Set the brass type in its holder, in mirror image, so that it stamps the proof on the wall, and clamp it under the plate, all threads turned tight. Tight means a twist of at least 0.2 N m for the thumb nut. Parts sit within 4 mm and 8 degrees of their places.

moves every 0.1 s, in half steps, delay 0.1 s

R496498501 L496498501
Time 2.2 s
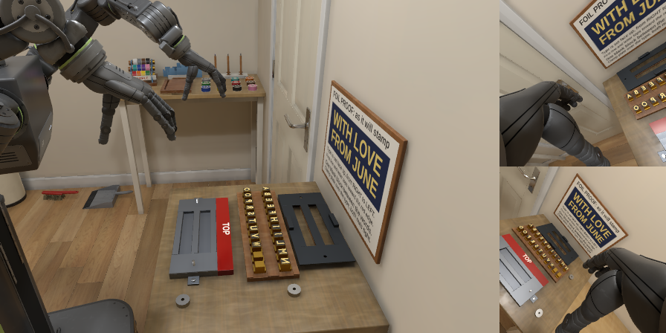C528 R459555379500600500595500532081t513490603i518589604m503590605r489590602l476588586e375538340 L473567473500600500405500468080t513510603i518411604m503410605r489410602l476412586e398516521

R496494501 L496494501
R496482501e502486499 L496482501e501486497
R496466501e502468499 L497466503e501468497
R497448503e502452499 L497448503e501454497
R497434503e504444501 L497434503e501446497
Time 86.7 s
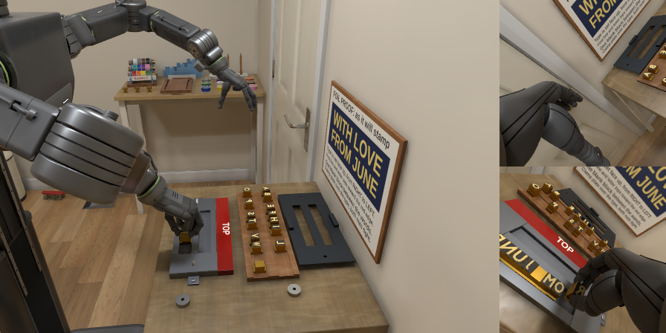C528 R466625408500600500600500510015t513526604i520554605m505554605r492535547l482535543e457545341 L492587509500600500401500516080t513510603i518411604m503410605r489410602l476412586e408525555

R496510498502502500500
R496522498504502500500
R496530500
R496530500
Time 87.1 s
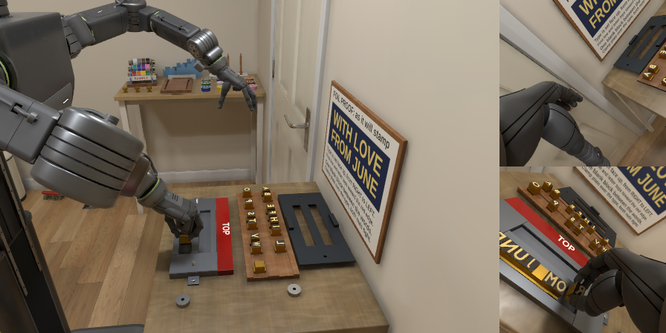C528 R466627408500600501600500509015t513526604i520554605m505554605r492535547l482535543e457546341 L492587509500600500401500516080t513510603i518411604m503410605r489410602l476412586e408525555

R498526500
R498520500e504508508
R498514502
hold
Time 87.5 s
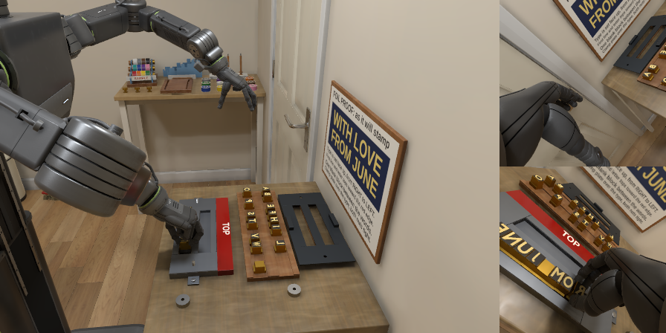C528 R466631409500600502600500509015t513526604i520554605m505554605r492535547l482535543e457549342 L492587509500600500401500516080t513510603i518411604m503410605r489410602l476412586e408525555

R498502502500500498500
hold
hold
hold
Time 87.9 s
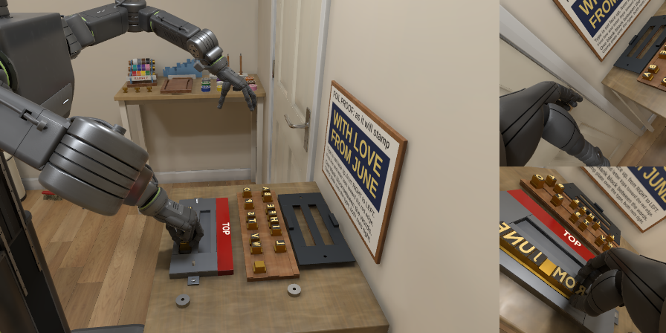C528 R466632409500600502600499509015t513526604i520553605m505554605r492535547l482535543e457550343 L492587509500600500401500516080t513510603i518411604m503410605r489410602l476412586e408525555

Rt501514496i499492498m500493498r500501500
Rt500505499i499497499m500498499
Rt500499500i500501500m500501500r500499500
Rt500499500i500502500r500499500
Rt500498500i500502500m500502500
Rt500498500i500502500m500502500
Rt500494500i500505500m500506500r500500501l500499501
Rt500494500i500505500r500500503
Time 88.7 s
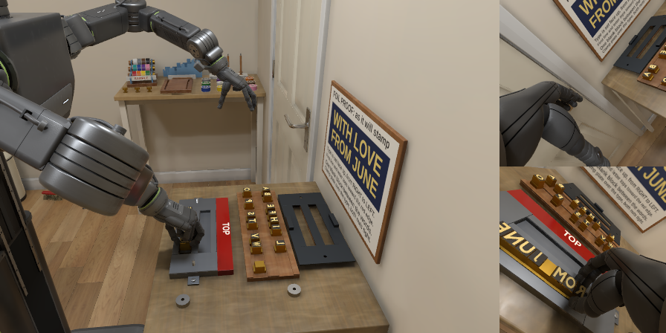C528 R466632409500600502600500509020t512523604i520556605m505556605r492535547l482535543e457550343 L492587509500600500401500516080t513510603i518411604m503410605r489410602l476412586e408525555

Ri500504500r500499503l500499503
Ri500502500r500499506l500499503
R498498498l501499505
R498492498
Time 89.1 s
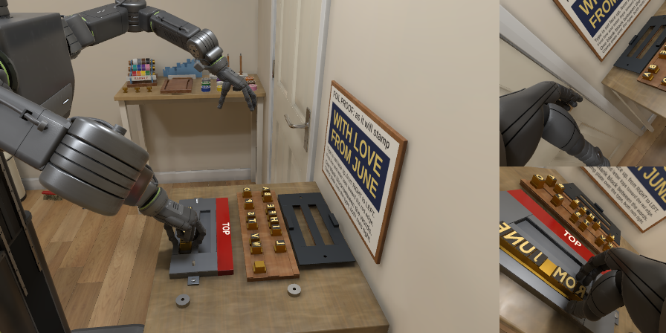C528 R466632409500600502600500509031t512518604i520561605m505561605r492534551l482534545e457550343 L492587509500600500401500516080t513510603i518411604m503410605r489410602l476412586e408525555

R498486498r500500502l500500503
R498476498
R502468500r500500501l500500501
R520466510
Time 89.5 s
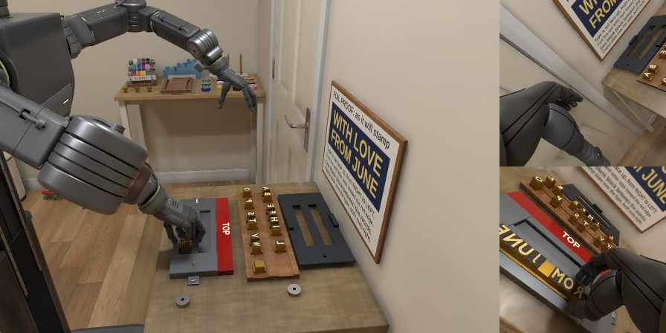C528 R466631409500600502600500509031t512517604i520561605m505561605r492533555l482533549e457549342 L492587509500600500401500516080t513510603i518411604m503410605r489410602l476412586e408525555

R542470522e514470518
R574478536e522470536
R600488548e526476546
R616492556500500500500e528482558
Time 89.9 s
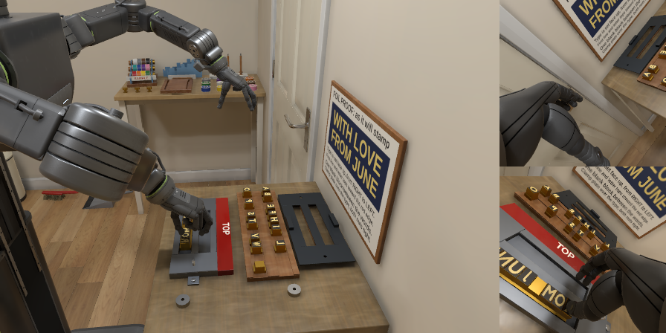C528 R472626412500600501600500509031t512517604i520561605m505561605r492533555l482533550e459545344 L492587509500600500401500516080t513510603i518411604m503410605r489410602l476412586e408525555

R622494560e528486564
R624496560e528490574
R624496562500500500500e526496578
R624496562e522504578
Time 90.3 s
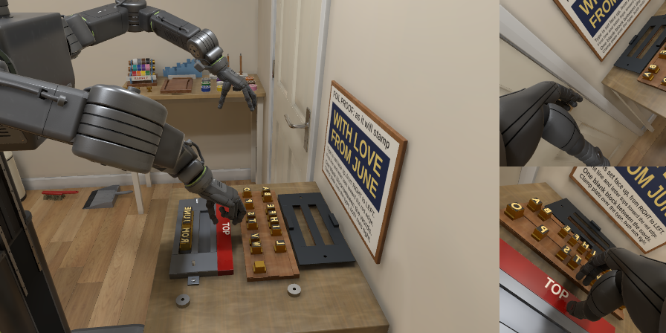C528 R491626421500600501600500509031t512517604i520561605m505561605r492533555l482533550e463542354 L492587509500600500401500516080t513510603i518411604m503410605r489410602l476412586e408525555

R622496560500500498500e520510586
R606500552
R586500542500500498500
R554500526
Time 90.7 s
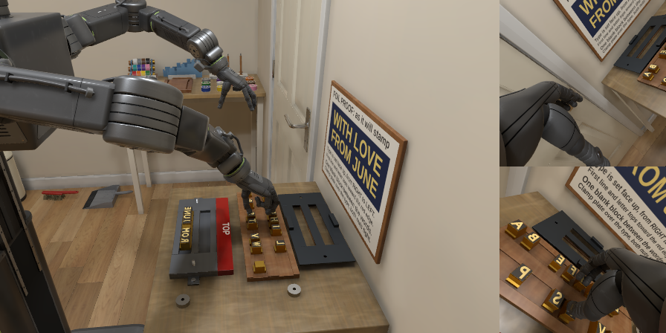C528 R510625431499600500600501509031t512517604i520561605m505561605r492533555l482533550e467542366 L492587510500600500401500516080t513510603i518411604m503410605r489410602l476412586e408525555

R528500512
hold
hold
hold
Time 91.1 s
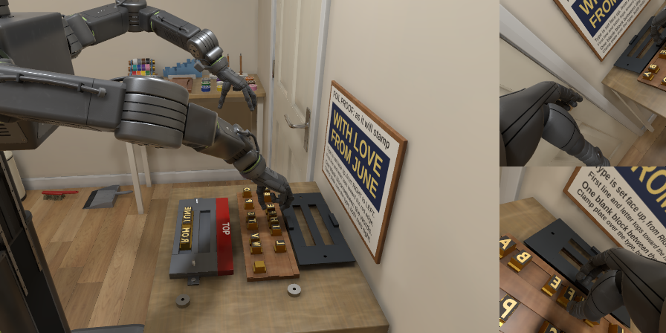C528 R517626434499600500600501509031t512517604i520561605m505561605r492533555l482533550e467544371 L492587510500600500401500516080t513510603i518411604m503410605r489410602l476412586e408525555

hold
R496516500t500505500i500495500m500496500
R496532500500498500500
R496534500i500495500m500496500
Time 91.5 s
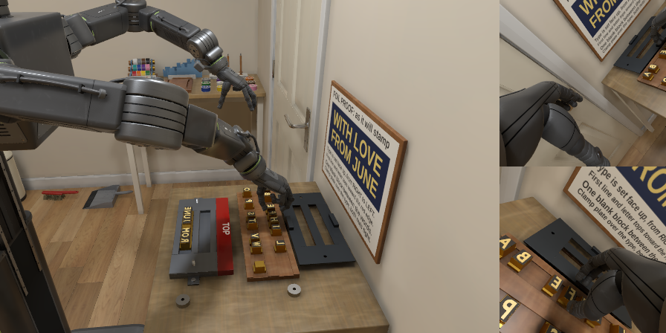C528 R518627435500600500600500509027t512519604i520559605m505560605r492533555l482533550e467544372 L492587510500600500401500516080t513510603i518411604m503410605r489410602l476412586e408525555

R496524498t500504500i500495500m500496500
R496514498t500504500i500495500m500496500
Rt500504500i500495500m500496500
Rt500499500i500499500m500496500
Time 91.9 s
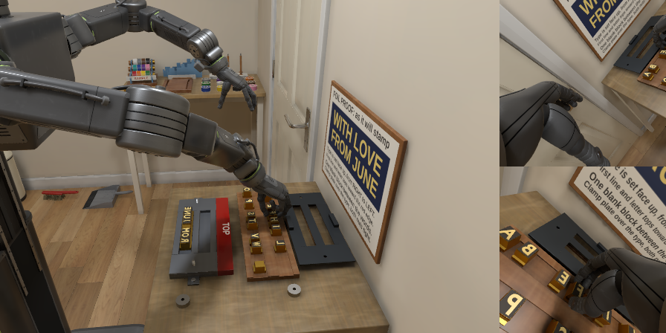C528 R517631435499600500600501510019t512523605i520554606m505555605r492533555l482533550e467548373 L492587510500600500401500516080t513510603i518411604m503410605r489410602l476412586e408525555

Rt501504499i500497499m500499500
Rt502513496i499494498m500496498r500501498l500500499
Rt502521493i498491497m500493497r500500497l500500498
Rt502521492i498490496m500492496l501500498
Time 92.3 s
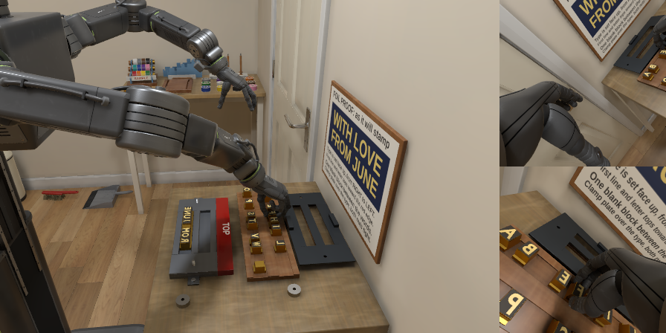C528 R517631435500600500600500510016t512524604i520553605m505554605r492534554l482533549e467548373 L492587510500600500401500516080t513510603i518411604m503410605r489410602l476412586e408525555

R498498498r500500498l501500498
R498492498t502520493i499489496m500491496r500500498l501501498
R498482498r500500498l500500498
R498468498r500500498l500500498
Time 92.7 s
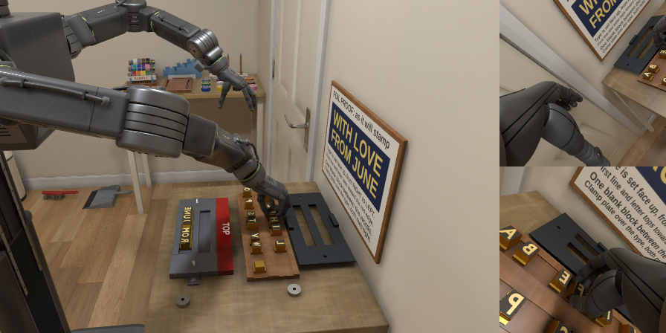C528 R517631435500600500600500510015t512526604i520553605m506554605r492534551l483534546e467548373 L492587510500600500401500516080t513510603i518411604m503410605r489410602l476412586e408525555

R494458496e504472494
R478456484t503520493r500500498l500500498e502466478
R454462470e498466460
R424474452e492472438
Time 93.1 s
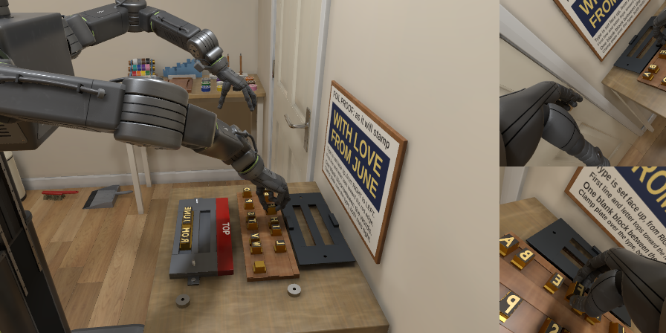C528 R516626434500600500600500510015t512526604i521552605m506554605r492534550l482533545e467544371 L492587510500600500401500516080t513510603i518411604m503410605r489410602l476412586e408525555

R400486436r500501499l500501499e486478424
R382494426
R376496422
R372498424
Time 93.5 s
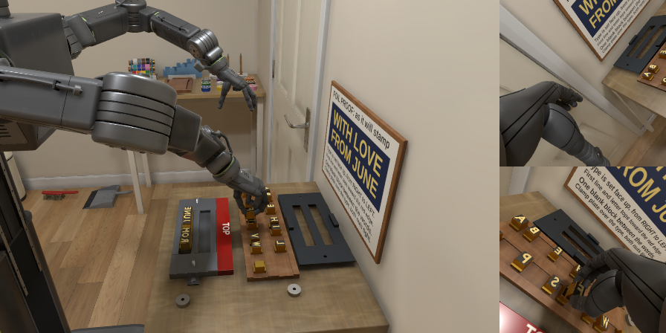C528 R503623426500600500600500510015t512526604i521552605m506554605r492534548l482534543e465540359 L492587509500600500401500516080t513510603i518411604m503410605r489410602l476412586e408525555

R372500422r499501499l500501499e466504420
R372500424e464506426
R376502424e462506428
R390512434e466514440
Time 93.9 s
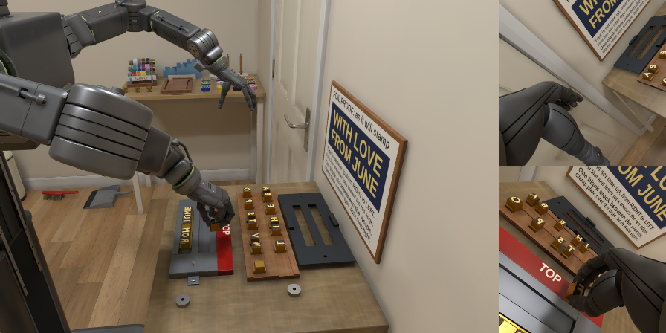C528 R481623412500600500599500510015t512526604i521552605m506554605r491535547l482535543e460540345 L492587509500600500401500516080t513510603i518411604m503410605r489410602l476412586e408525555

R410518446
R440518464
hold
hold
